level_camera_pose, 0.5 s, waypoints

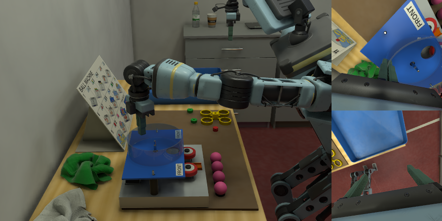R 324 437 1831, 0 100 0, 16 0 99, 110. L -98 572 1060, 1 100 -1, 54 -1 -84, 1. Base. Camera 728, -1 42 91, 100 3 0
R581609708500600500516500599110 L475643515501600499554499416001 B500500500

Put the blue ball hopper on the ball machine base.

L476643515501600499554499416015
